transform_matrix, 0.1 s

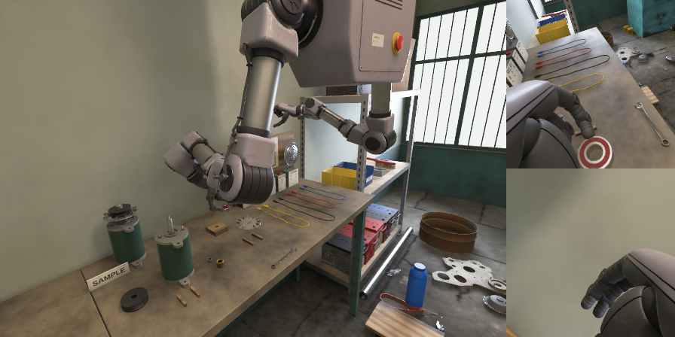R 544 -221 428, 71 29 -65, 60 24 76, 36, tips 15 22 124, 23 73 126, 5 73 125, -11 40 66, -27 38 59. L 275 244 202, -33 -2 -94, -22 97 5, 17, tips 15 -24 108, 23 -67 110, 5 -45 63, -12 -43 56, -28 -40 51. Base. Camera -376 608 556, 77 -58 -29, -61 -79 -6
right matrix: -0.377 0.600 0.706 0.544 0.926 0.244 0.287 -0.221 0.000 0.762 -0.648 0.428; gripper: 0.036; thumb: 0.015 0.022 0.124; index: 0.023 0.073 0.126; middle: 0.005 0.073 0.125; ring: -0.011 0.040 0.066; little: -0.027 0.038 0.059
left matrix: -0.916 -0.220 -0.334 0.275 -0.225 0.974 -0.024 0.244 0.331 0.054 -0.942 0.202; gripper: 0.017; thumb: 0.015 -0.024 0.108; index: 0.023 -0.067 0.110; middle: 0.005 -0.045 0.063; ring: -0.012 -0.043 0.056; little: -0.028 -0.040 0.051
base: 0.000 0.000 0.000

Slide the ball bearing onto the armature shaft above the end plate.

right matrix: -0.378 0.600 0.705 0.544 0.926 0.245 0.289 -0.221 0.001 0.762 -0.648 0.428; thumb: 0.015 0.021 0.124; ring: -0.012 0.040 0.065
left matrix: -0.893 -0.295 -0.340 0.288 -0.295 0.954 -0.052 0.276 0.340 0.054 -0.939 0.244; gripper: 0.002; thumb: 0.017 -0.036 0.104; index: 0.022 -0.055 0.104; little: -0.027 -0.040 0.051
